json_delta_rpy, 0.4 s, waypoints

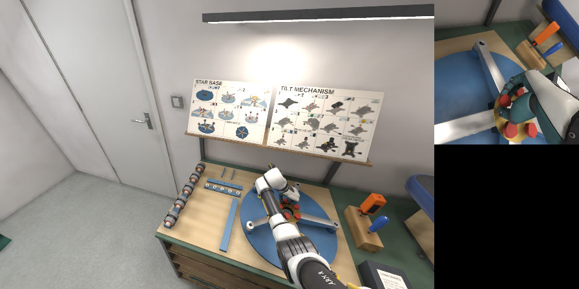R 469 -479 109, 1 1 -100, -23 -97 -1, 22, tips 15 28 125, 23 65 125, 7 65 125, -10 43 56, -22 41 51. Base. Head -13 35. Camera 79 -24 817, 79 -18 -58, -22 -98 0

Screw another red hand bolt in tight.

{"arm": {"position": {"x": -0.2, "y": -0.6, "z": -0.4}, "rotation": {"roll": -0.4, "pitch": 0.3, "yaw": -21.7}, "grip": 0.22, "thumb": {"thumb_x": -0.3, "thumb_y": -0.7, "thumb_z": 0.0}, "index": {"index_x": 0.0, "index_y": 0.9, "index_z": 0.0}, "middle": {"middle_x": 0.3, "middle_y": 1.0, "middle_z": 0.1}, "ring": {"ring_x": -0.1, "ring_y": 0.3, "ring_z": -0.2}, "little": {"little_x": 0.8, "little_y": -0.9, "little_z": 0.8}}, "base": {"forward": -0.1, "left": 0.1, "turn_left": 0.0}}
